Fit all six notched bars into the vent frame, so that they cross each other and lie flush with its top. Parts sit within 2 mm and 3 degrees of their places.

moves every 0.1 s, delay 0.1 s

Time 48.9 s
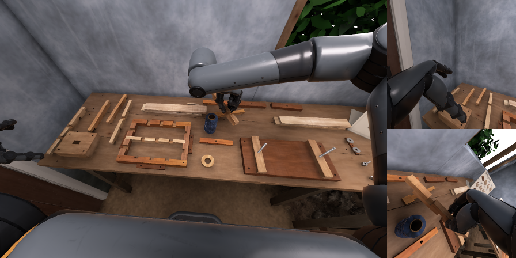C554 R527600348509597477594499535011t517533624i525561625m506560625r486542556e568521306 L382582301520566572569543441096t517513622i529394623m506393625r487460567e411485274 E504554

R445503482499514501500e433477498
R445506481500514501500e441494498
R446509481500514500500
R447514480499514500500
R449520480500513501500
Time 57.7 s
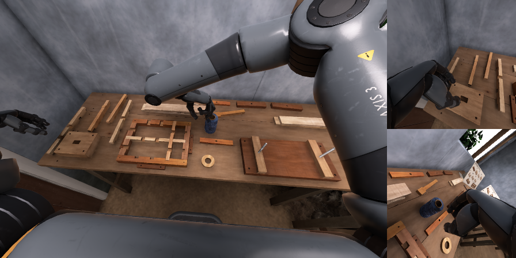C554 R511604345513598482596491526026t517526623i525568624m506568625r487540567e550518306 L358604329547588509559476423032t517479624i526431625m506430625r487460567e417504300 E504554

R553499470499484503500 L485498526478493515500t500497500i500501500m500502500r500500499e543546535
R547499462498485502500 L487499524479491517500t500492499i500504499m500504499
R537500463498488502500 L489500521481489518500t499503501i500496501m500497501r500500501
R529500468498491501500 L491500519484488519500
R520500477498494500500 L492501516487485519500
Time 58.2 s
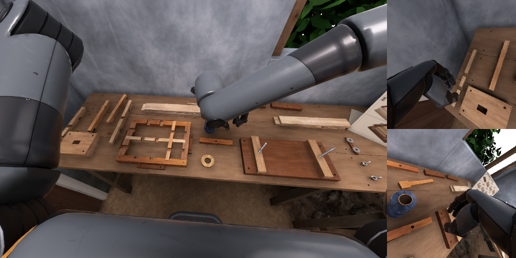C554 R538603330512598484585498552026t517526623i525568624m506568625r487540567e580506295 L349604342523594475577467445020t517471623i525435624m506434624r487460566e436528317 E504554

R512500486499496500500 L494502514489483519500
R506500492 L496506511492481519500
R503500496 L497511508496480517500
R502500499500500500500 L499525506498480515500e502540496
L500538504498483513500e496539494
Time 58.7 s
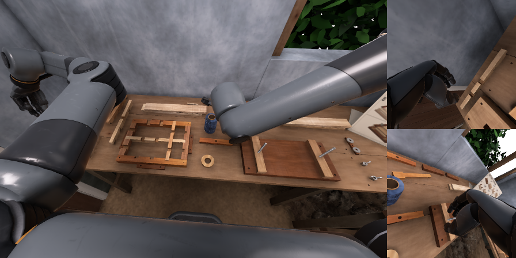C554 R545603322512598484581499558026t517526623i525568624m506568625r487540567e589505289 L345608348500592461598492483025t517474623i525432625m506432625r487460567e445556318 E504554

L499542502499489508500e492532493
R499500500 L499537501
L500528500500499499500
L500518500500501498500
L500509500
